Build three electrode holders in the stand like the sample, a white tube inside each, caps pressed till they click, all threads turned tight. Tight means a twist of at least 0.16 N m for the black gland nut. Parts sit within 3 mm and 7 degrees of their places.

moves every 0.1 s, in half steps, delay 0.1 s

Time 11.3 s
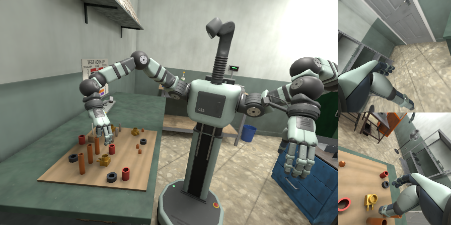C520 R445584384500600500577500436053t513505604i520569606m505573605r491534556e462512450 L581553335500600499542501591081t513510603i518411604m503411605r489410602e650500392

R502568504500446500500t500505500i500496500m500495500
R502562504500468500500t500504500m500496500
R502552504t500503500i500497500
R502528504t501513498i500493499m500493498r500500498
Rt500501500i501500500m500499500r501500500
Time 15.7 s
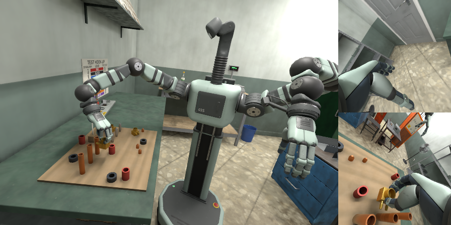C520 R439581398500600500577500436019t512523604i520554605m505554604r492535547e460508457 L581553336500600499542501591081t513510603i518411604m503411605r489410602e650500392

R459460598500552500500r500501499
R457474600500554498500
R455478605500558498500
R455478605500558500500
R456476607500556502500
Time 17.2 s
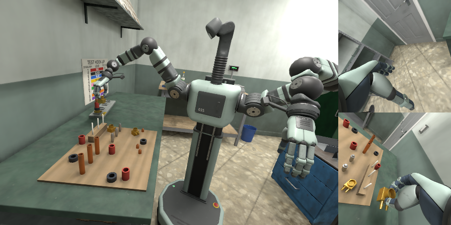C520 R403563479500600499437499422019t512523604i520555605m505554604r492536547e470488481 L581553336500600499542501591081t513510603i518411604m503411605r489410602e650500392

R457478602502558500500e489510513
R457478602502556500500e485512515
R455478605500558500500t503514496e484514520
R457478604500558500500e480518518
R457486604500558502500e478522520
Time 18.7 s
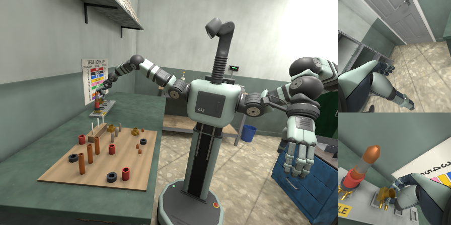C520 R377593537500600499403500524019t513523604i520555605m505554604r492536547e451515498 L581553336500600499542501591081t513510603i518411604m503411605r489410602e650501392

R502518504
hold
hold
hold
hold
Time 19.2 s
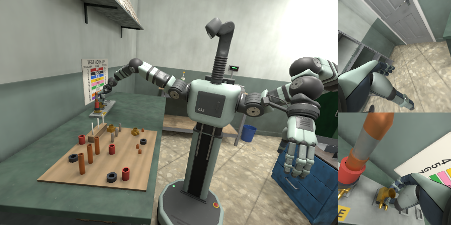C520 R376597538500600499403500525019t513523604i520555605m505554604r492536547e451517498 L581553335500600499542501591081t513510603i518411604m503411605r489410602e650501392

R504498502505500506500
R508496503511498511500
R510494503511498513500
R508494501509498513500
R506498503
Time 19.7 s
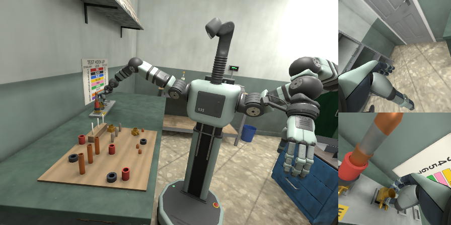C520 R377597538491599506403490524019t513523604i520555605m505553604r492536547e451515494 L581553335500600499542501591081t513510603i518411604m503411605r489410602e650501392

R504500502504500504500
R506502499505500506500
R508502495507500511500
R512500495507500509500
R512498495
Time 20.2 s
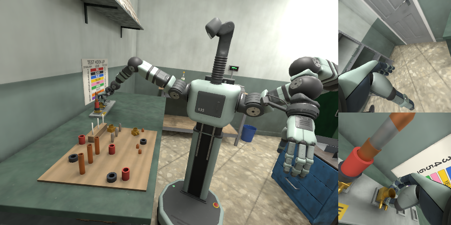C520 R378598538485598511404483523019t513523604i520555605m505553604r492536547e451514491 L581553336500600499542501591081t513510603i518411604m503411605r489410602e650500392

R508496497500500498500
R504498500495500494500
R500500502489500489500
R497502506484500481500
R495504509484500479500
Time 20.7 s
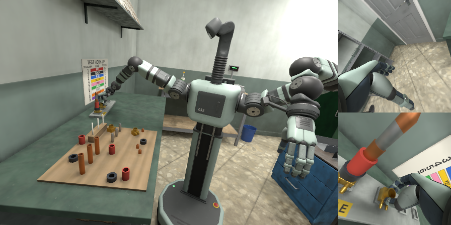C520 R378599538490599506403489524019t513523604i520555605m505554604r492536547e451516495 L581553336500600499542501591081t513510603i518411604m503411605r489410602e650500392

R495506509488500483500
R498502504493500491500
hold
hold
Rt501514496i499491498m499495498
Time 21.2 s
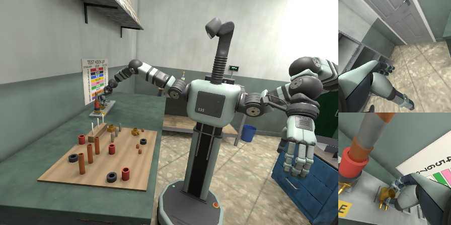C520 R377600538501600499403501524019t513523604i520555605m505554604r492536547e450518499 L581553336500600499542501591081t513510603i518411604m503411605r489410602e650501392

hold
hold
R502500502t500507499i499496499m500497499
R502504504t501500500i499500500m501500500
Rt500499500i500501500m501501500
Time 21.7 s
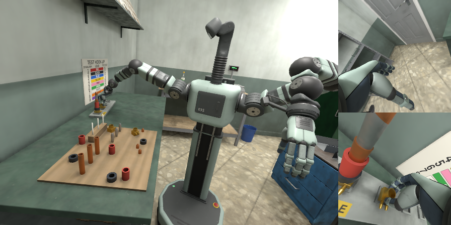C520 R377601539500600499403501524020t513522605i520555606m505554604r492536547e450519499 L581553336500600499542501591081t513510603i518411604m503411605r489410602e650501392

R502500502i500501500
R502498502t500499500i500501500m500501500
R502494500i500501500m500502500
R502486500t500496499i500505499m500505500
R502476500t500494500i500507500m500508501r500499504
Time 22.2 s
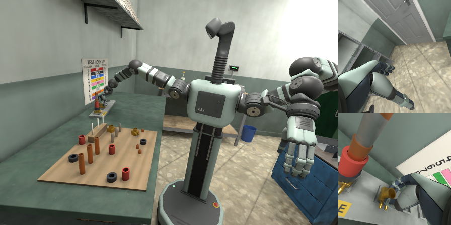C520 R377600539501600499403501524025t513519605i521558606m505557604r492536547e450518499 L581553336500600499542501591081t513510603i518411604m503411605r489410602e650500392

R505454491r500498506
R510432481t500497500r500498507
R516418460i499501500m500502500
R521414446r500500503
R522410438
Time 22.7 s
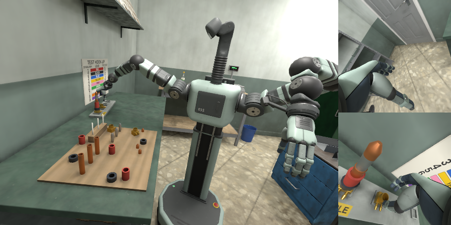C520 R380583531500600499403500524036t513515604i520564606m505564605r492534554e455507491 L581553336500600499542501591081t513510603i518411604m503411605r489410602e650500392

R522410438
R524414438500498500500
R526422431e541458438
R529452417e537472426
R531484405e535482418
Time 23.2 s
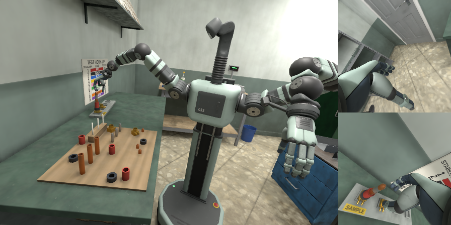C520 R386564512500600499403500523037t513515604i520564606m505564605r492534555e465494474 L581553336500600499542501591081t513510603i518411604m503411605r489410602e650501392

R533502399500498500500e536490416
R533510397
R533514397
R535514398
R535514398498498500500
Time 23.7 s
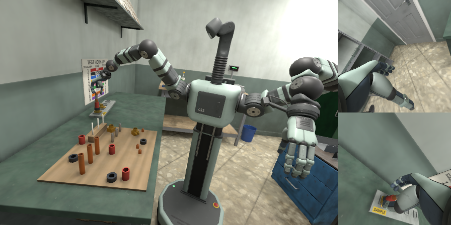C520 R393566487500600499403500522037t513515604i520564606m505564605r492534555e476493453 L581553335500600499542501591081t513510603i518411604m503411605r489410602e650500392

R533512399
R533512399
R533514397
R533514399500498500500e551522441
R533514399e549524447
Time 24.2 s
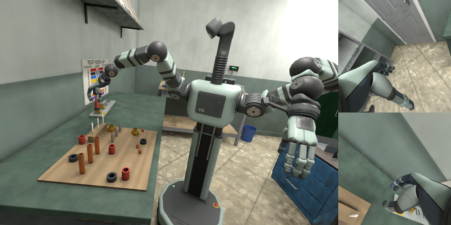C520 R402570460500600499402500522037t513515604i520564606m505564605r492534555e490496437 L581553335500600499542501591081t513510603i518411604m503411605r489410602e650500392

R535514396e550524453
R533512397e548524459
R533512399500498500500
R533514399
R533514399
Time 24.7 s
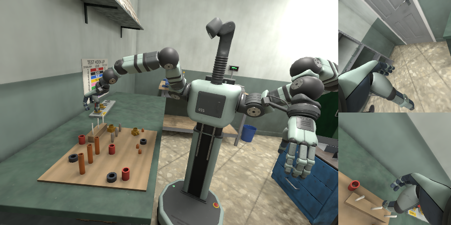C520 R411574430500600499402500520037t513515604i520564606m505564605r492534555e502502426 L581553335500600499542501591081t513510603i518411604m503411605r489410602e650500392

R533514399500498500500
R533514397
R531514399
R531514401
R531514399498498500500
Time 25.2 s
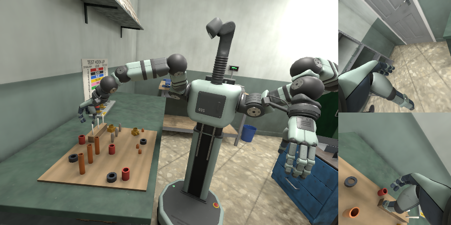C520 R419578402500600500402500519037t513515604i520564606m505564605r492534555e509508421 L581553335499600499542501591081t513510603i518411604m503411605r489410602e650500392

R531514401
R531512401500498500500
R533514399
R529516405
R522524430
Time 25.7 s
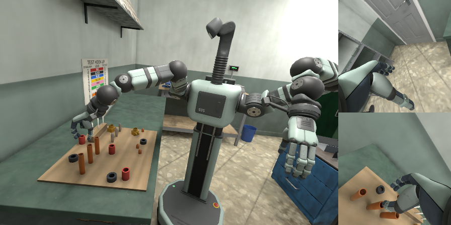C520 R428582375500600500402500518037t513515604i520564606m505564605r492534555e507515418 L581554335499600499542501591081t513510603i518411604m503411605r489410602e650500392

R514530459
R507520483
R502506498
hold
hold
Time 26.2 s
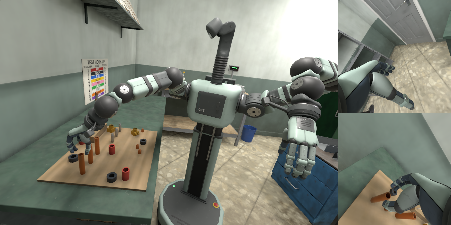C520 R430587369500600500402500518037t513515604i520564606m505564605r492534555e505519417 L581553335499600499542501591081t513510603i518411604m503411605r489410602e650500392

hold
hold
R498500502
hold
R498500504
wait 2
R497506508t500503500i500495499m500496500
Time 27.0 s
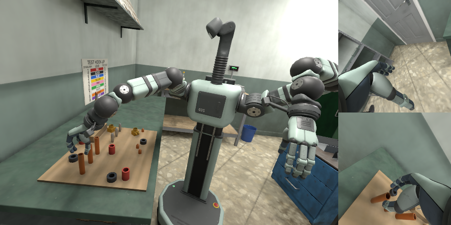C520 R429587369500600500402500518037t513515604i520564606m505564605r492534555e505520417 L581554335499600499542501591081t513510603i518411604m503411605r489410602e650500392

R495514511502498498500t500505500i500494499m500495500
R497522510m500495500
R499528506t500504500i500496500m500495500
R500530504t500504500i500497500m500495500
R500528502i500497500m500495500
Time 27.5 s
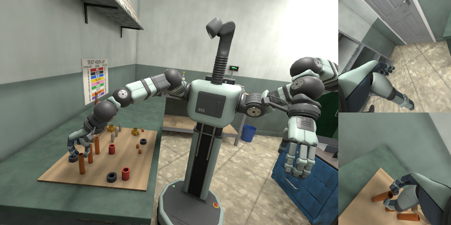C520 R429593370501600500401500517024t513520604i520556605m505556605r492534555e504522416 L581553335499600499542501591081t513510603i518411604m503411605r489410602e650500392

R500522504t500504500i500496500m500495500
R498514504t500504500m500495500
Rt500504500i500496500m500495500
R500502502t500499500i500496500m500495500
Ri500496500m500495500
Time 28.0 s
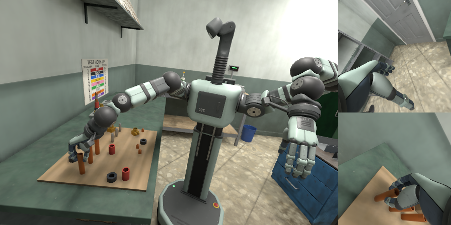C520 R429596370501600500401500517015t513523605i520552605m505549606r492534555e504524415 L581553335499600499542501591081t513510603i518411604m503411605r489410602e650500392

Ri500496500m500500499
Ri500496500
Rt500504499i500500499m500498499
Rt500509498i499498499m500495499r500500499
Rr500500497
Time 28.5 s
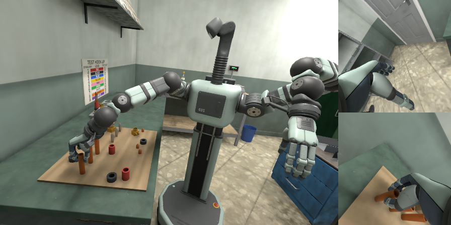C520 R429596370501600501401500517013t513523604i520549605m506547605r492534555e504524415 L581554335499600499542501591081t513510603i518411604m503411605r489410602e650500392

Rt501509498i499497499m499495498
Ri500496499
Rr500500498
Rr500500498
hold
Rr500500498
hold
R500498504
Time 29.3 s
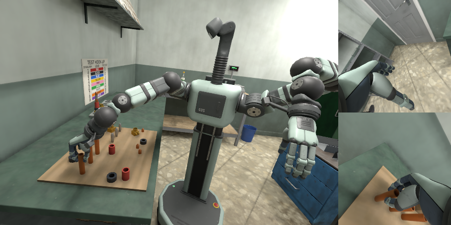C520 R429596370501600501401500517012t513523604i520549605m505547605r492534549e504524415 L581554335499600499542501591081t513510603i518411604m503411605r489410602e650500392

R500492504r500501498
R498486504
R498478504
R500472504
R502466502
R501460506t500509498r500501500
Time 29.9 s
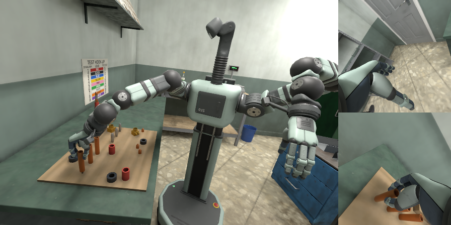C520 R429592370501600500401500517012t513523604i520549605m505547605r492535548e504521416 L581553335499600499542501591081t513510603i518411604m503411605r489410602e650500392

R496444518t500510498i499495498m500495498e503476508
R491430533t500512497m500494497r500501499e507468511
R486418549
R482416566
R477436582t501511497
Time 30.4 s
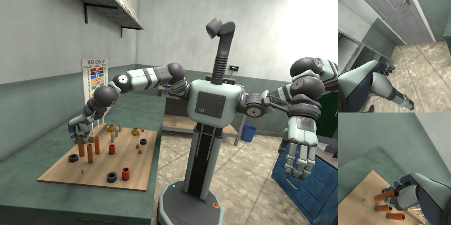C520 R426573380500600500401500517012t512523604i520549605m505547605r492536547e508510420 L581554335499600499542501591081t513510603i518411604m503411605r489410602e650501392

R471458597
R468474605
R466480608
R466484608
R468484609
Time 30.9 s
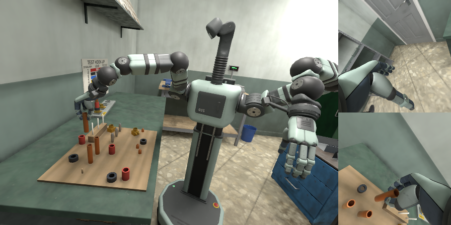C520 R417566406501600500401501517012t513523604i520549605m505547605r492536547e509502425 L581554335499600499542501591081t513510603i518411604m503411605r489410602e650501392

R468484607e481484514
R468484607502502500500
R468484605
R468482609
R468482607
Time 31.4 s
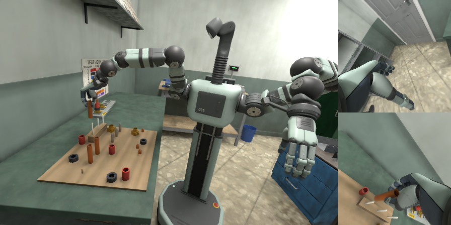C520 R410562431501600501402501518012t513523604i520549605m505547605r492536547e502496431 L581554335499600499542501591081t513510603i518411604m503411605r489410602e650500392

R468482607
R468484609
R470484607
R469482605e452488545
R469482605e450490549
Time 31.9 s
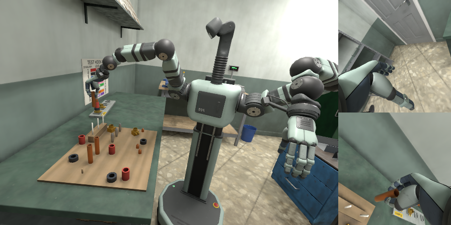C520 R401558459501600501402501518012t513523604i520549605m505547605r492536547e490491443 L581553335499600499542501591081t513510603i518411604m503411605r489410602e650500392

R470482607e449488557
R470482607e450488563
R470484607e452492567
R470484607e454496572
R470482607e457500576
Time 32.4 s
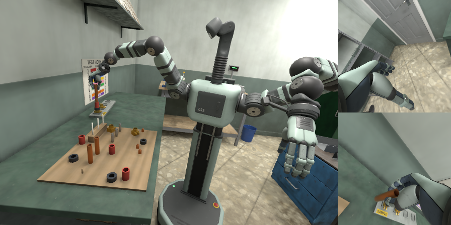C520 R392554487501600501402501518012t513523604i520549605m505547605r492536547e477488460 L581553336500600499542501591081t513510603i518411604m503411605r489410602e650500392

R470482607
R469482605
R471490603
R475518595
R477552582
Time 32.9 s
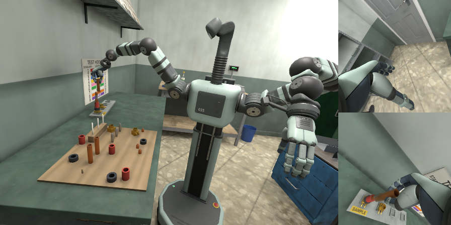C520 R383553517501600501402501518012t513523604i520549605m505547605r492536547e467491482 L581553336500600499542501591081t513510603i518411604m503411605r489410602e650500392

R479574576
R480580570
R480582566
R484580564e458568544
R490568547e467560529
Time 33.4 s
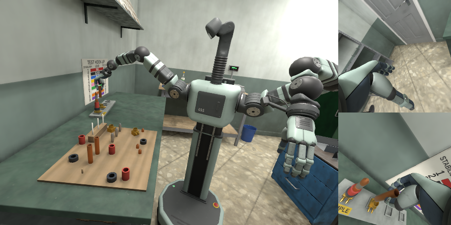C520 R377574535501600501402501518012t513523604i520549605m505547605r492536547e457505497 L581553336500600499542501591081t513510603i518411604m503411605r489410602e650500392

R494552527e480542518
R499528510
hold
hold
hold
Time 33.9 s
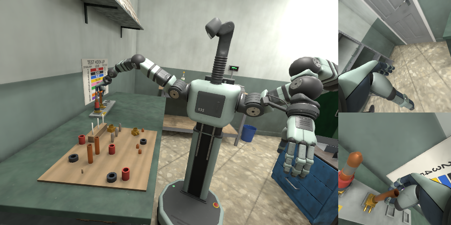C520 R376582539501600501402500518012t513523604i520549605m505547605r492536547e454511499 L581553335500600499542501591081t513510603i518411604m503411605r489410602e650501392

hold
hold
R504496500
R506496499
hold
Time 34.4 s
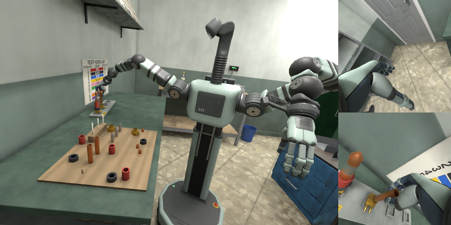C520 R376582539501600501402501518012t513523604i520549605m505547605r492536547e454510499 L581553336500600499542501591081t513510603i518411604m503411605r489410602e650500392

R504496500i498494498
hold
hold
R500518502489500491500
R500536504480500482500e491552555
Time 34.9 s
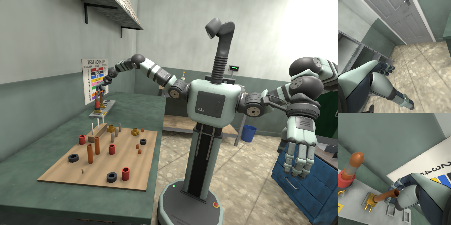C520 R376583538503600498402503518012t513523604i519549605m505547605r492536547e454512501 L581553335500600499542501591081t513510603i518411604m503411605r489410602e650500392

R502534504485500485500e488550539
R504526502e491528511
R504520500e494516499
R504520498e494516497
R504520500
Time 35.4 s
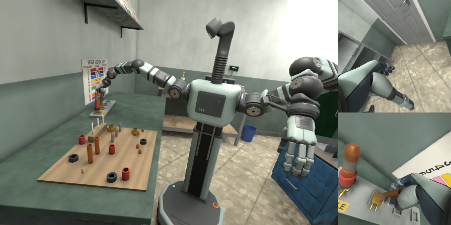C520 R376588538509599492402510517012t513523604i519548605m505546604r492536547e452519506 L581554336500600499542501591081t513510603i518411604m503411605r489410602e649501391

R504522502t500512497i499496498
R504518502
hold
hold
hold
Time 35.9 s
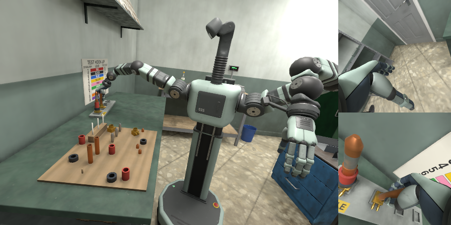C520 R376590539509599492402510517012t512523604i519548604m505546604r492536547e451520506 L581553336500600499542501591081t513510603i518411604m503411605r489410602e649500392

R504498500
R504488500
R504480500
R504476502
R506480501
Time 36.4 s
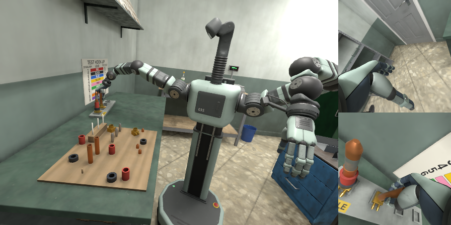C520 R376588538510599491402511517012t512523604i519548604m505546605r492536547e452519506 L580553336500600499542501591081t513510603i518411604m503411605r489410602e650500392

hold
hold
hold
R498502500506500501500
R498504500512500503500
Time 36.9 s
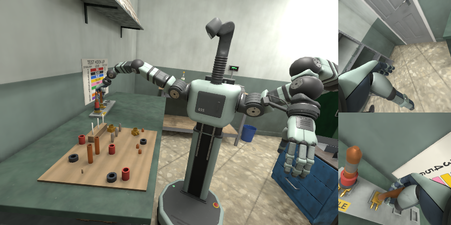C520 R377586538509599492402511517012t512523604i519548604m505546605r492536547e452518505 L581553336500600499542501591081t513510603i518411604m503411605r489410602e650500392

R500506500510500501500
R502506500
R504508502
R504510502
R504512502
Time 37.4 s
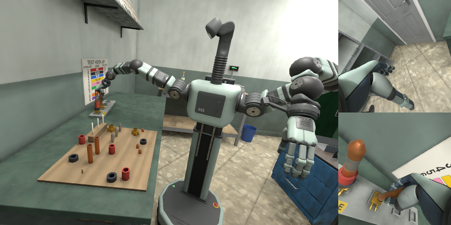C520 R376589539509600497402509518012t513523604i519548604m505546605r492536547e451519502 L581553336500600499542501591081t513510603i518411604m503411605r489410602e650500392

R502512502
R504512500t500512497i500496499m500494497
R504510500
hold
hold
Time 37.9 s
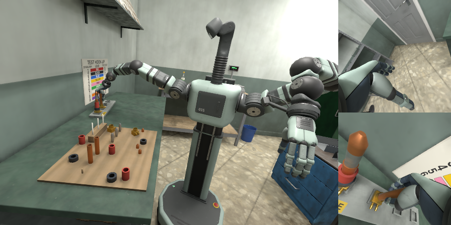C520 R376590539508600498402508518012t512523604i519548605m505547604r492536547e450520502 L581553336500600499542501591081t513510603i518411604m503411605r489410602e649500392

R504496500
R504484500
R504478500
R504474502
R504480500
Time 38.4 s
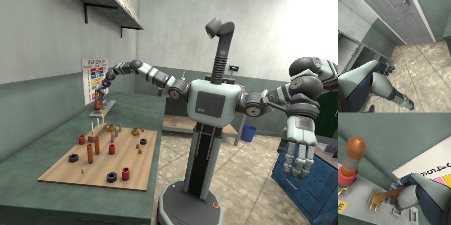C520 R376588539509600498402509518012t512523604i520549605m505547605r492536547e451518502 L581553336500600499542501591081t513510603i518411604m503411605r489410602e650500392

hold
hold
R502498502
R504498502500500502500
R506500499505500506500
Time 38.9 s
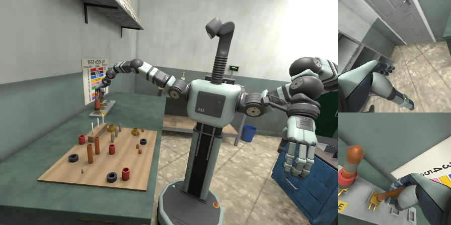C520 R376586539509600497402509518012t512523604i520549605m505547605r492536547e451517502 L581553336500600499542501591081t513510603i518411604m503411605r489410602e650500392

R508502495509500507500
R508506495507500505500
R506506499
R504510502
R502510504t502511497m500493497
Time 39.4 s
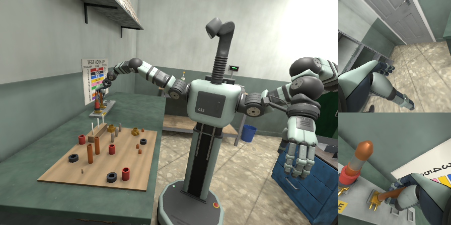C520 R377588538505600502402504518012t512523604i520549605m505547605r492536547e451517497 L581554335500600499542501591081t513510603i518411604m503411605r489410602e650500392

R502512502
R502512500
R504510500500500500500
hold
hold
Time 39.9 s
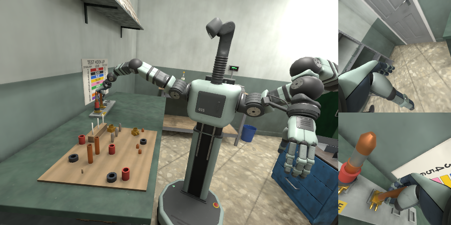C520 R377590538504600502402504518012t512523604i520548605m506547604r492536547e450518497 L581553335499600499542501591081t513510603i518411604m503411605r489410602e649500392

hold
R504498500
R504486500
R504480500
R504476502
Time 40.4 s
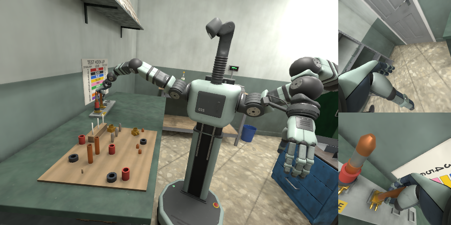C520 R377588538505600502402504518012t513523604i520549605m506546605r492536547e451517497 L581553336500600499542501591081t513510603i518411604m503411605r489410602e649500392

R504480502
hold
hold
hold
R502502500502500500500
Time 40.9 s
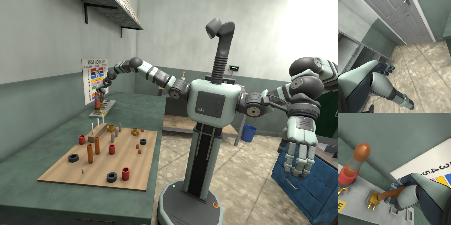C520 R377586538505600502402504518012t513523604i520549605m506546605r492536547e451516497 L581553336500600499542501591081t513510603i518411604m503411605r489410602e650500392

R502506502
R502506502502500502500
R502508502
R502508500
R502510500
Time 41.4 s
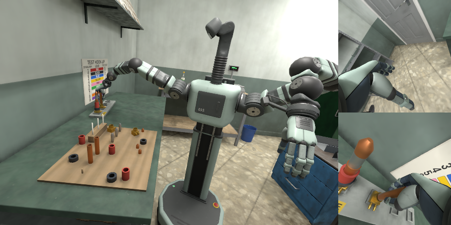C520 R377589538504600503402503518012t513523604i520549605m506546605r492536547e450517496 L581553336500600499542501591081t513510603i518411604m503411605r489410602e650500392

R502512500
R504512502
hold
R502510500
hold
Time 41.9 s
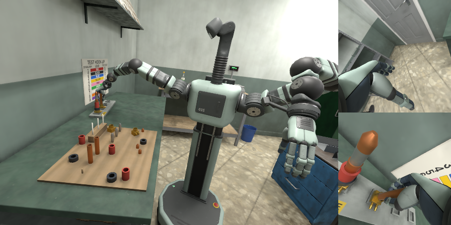C520 R376590538504600504402503518012t513523604i520548605m506546604r492536547e450518496 L581553336499600499542501591081t513510603i518411604m503411605r489410602e649500392

hold
R504502502
R504496502
R500494502504500498500
R498492504508500499500
